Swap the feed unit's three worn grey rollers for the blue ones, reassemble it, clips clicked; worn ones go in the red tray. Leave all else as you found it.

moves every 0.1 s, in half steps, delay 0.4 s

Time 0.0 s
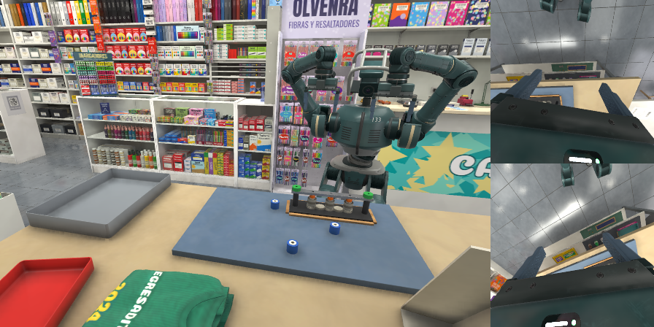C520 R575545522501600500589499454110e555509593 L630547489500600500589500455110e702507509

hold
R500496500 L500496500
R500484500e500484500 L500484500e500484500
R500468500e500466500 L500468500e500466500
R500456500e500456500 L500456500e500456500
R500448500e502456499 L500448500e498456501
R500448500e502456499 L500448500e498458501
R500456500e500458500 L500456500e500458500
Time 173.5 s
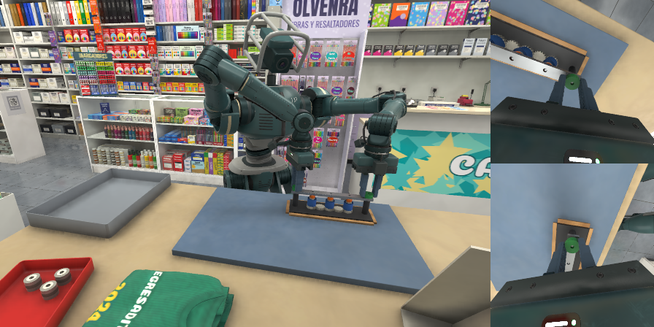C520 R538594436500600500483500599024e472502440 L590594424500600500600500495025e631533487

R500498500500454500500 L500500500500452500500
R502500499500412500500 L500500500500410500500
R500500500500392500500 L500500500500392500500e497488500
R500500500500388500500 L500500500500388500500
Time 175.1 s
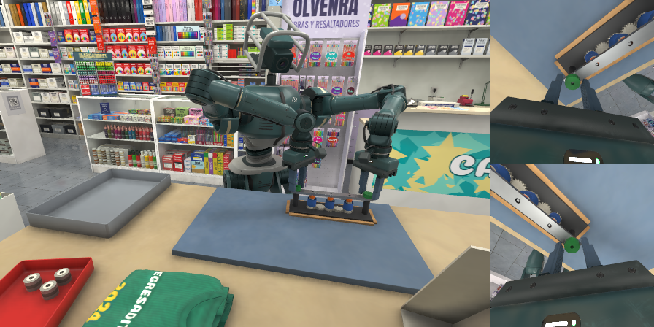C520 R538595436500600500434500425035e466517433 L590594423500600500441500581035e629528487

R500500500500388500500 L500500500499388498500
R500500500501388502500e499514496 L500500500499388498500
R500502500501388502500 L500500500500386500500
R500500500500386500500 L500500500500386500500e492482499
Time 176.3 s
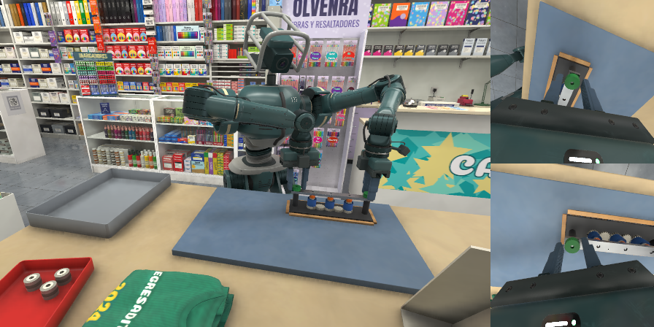C520 R538595436500600500597500524035e464527430 L590594424500600500502500400035e626519487

L500500500500496500500
L500500500
hold
R500500500500500500465 L500500500500502500465
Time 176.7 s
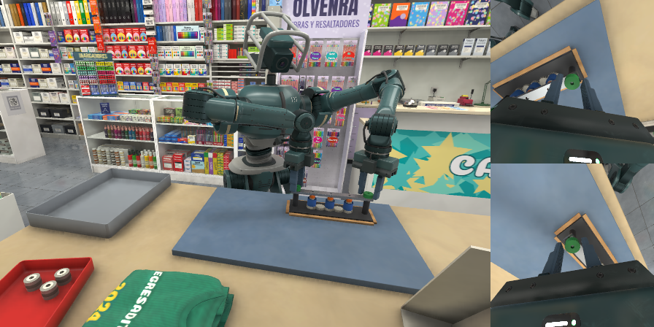C520 R538594436500600500558500581035e464529429 L590594424500600500567500425035e623516487

hold
L500500500
hold
R500500500500508500500 L500500500500508500500
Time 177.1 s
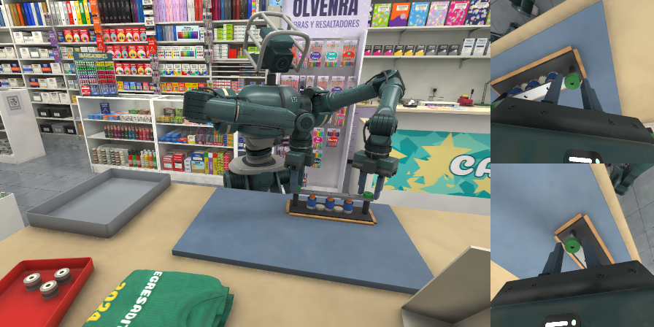C520 R538595436500600500557500582035e464529429 L590594424500600500568500427035e623516487

R500500500500548500500 L500500500500546500500
R500500500500590500500 L500500500500588500500
R500500500499610498500e503486503 L500500500500610500500
R500500500499612498500 L500500500500612500500
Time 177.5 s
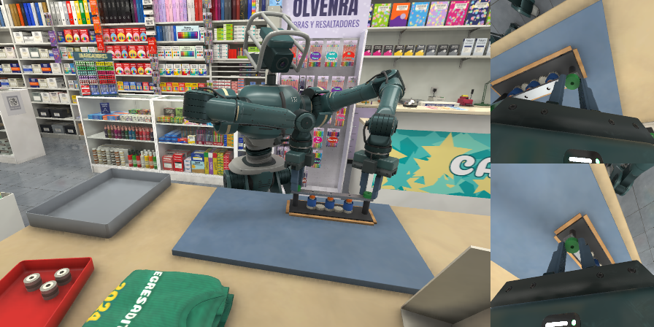C520 R538595436500600500557500582024e464529429 L590594424500600500567500426025e623516487

R500500500499612498500 L500500500500612500500
R500500500499612498500e501484504 L500500500500614500500
R502500499499614498500 L500500500501614502500e506512500
R502500499499614498500 L500500500501612502500
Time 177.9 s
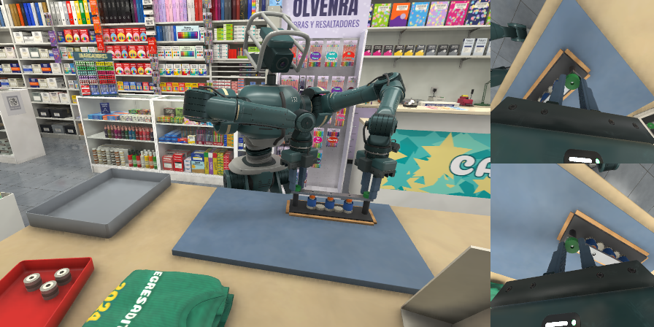C520 R538595436499600500592500540024e464527430 L590594424500600500519500402025e625519487

R502500499499612498500 L500500500500612500500
R500500500499612498500 L500500500500614500500
R499500498497612500500e502480506 L500500500501612502500
R499500498497614500500 L500500500501612502500
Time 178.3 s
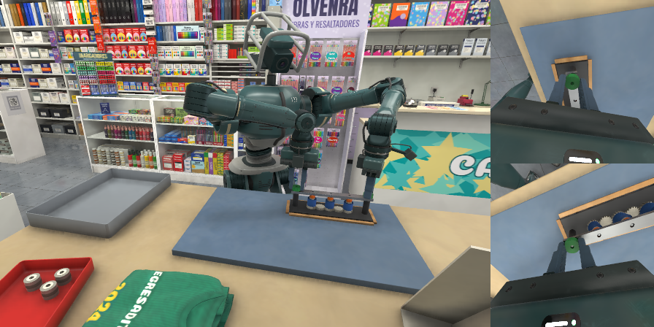C520 R538595436499600501591501458024e465524430 L590594424500600500439500421025e627522487

R499500498497614500500 L500500500501614502500e503508500
R499500498497612500500 L500500500501614502500
R499500498497612500500e506476508 L500500500501614502500
R499500498497614500500 L500500500501612502500
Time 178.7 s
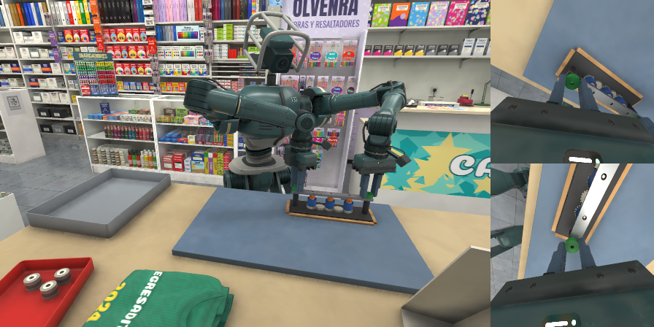C520 R538595436499600501529501404024e465521431 L590594424500600500400500493025e628525487

R499500498496614501500 L500500500501612502500
R499500498497612503500 L499500498501614502500
R499500498498612501500e512474511 L499500498503614500500
R499502498498614501500 L499500498503612500500
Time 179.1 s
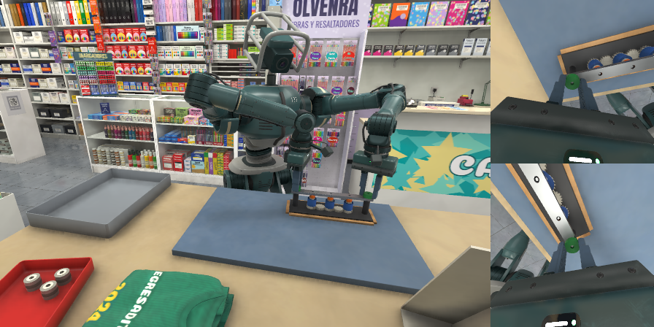C520 R538595436500600501457501410024e466517432 L590594424501600500422501562025e629527487

R500502500498614501500 L500500500503612500500e499504498
R498502501498612501500 L500500500503614500500
R498500501498612501500 L499500498503614500500
R498502501498614501500 L499500498502614499500
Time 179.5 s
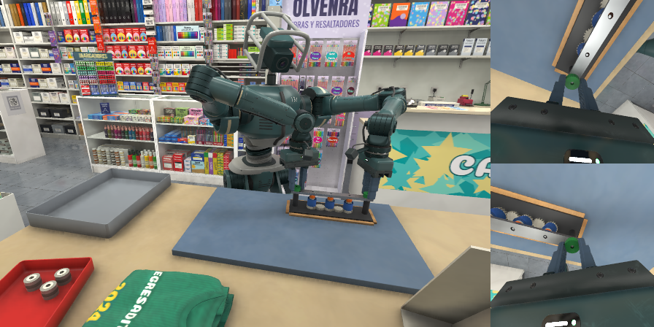C520 R538595436501600501402501483024e467513434 L590594424500600499505501600025e630530487

R498502501498614501500e520468517 L499500498500612500500
R498502501500604500500 L499500498500604500500
R498502501500566500500 L499500498500566500500
L499500498500524500500
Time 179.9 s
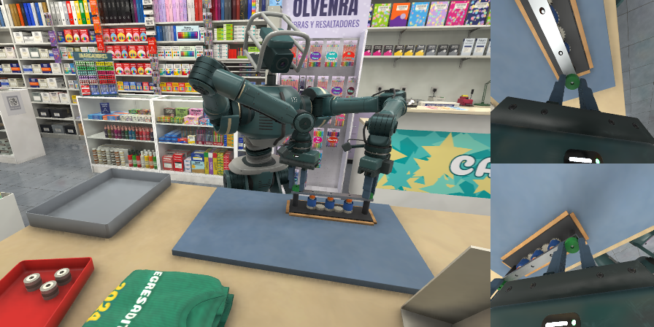C520 R538595436501600500422500562024e469508436 L590594424500600500578500562025e630532487

hold
hold
R500500500500500500511 L499500498500500500510
hold
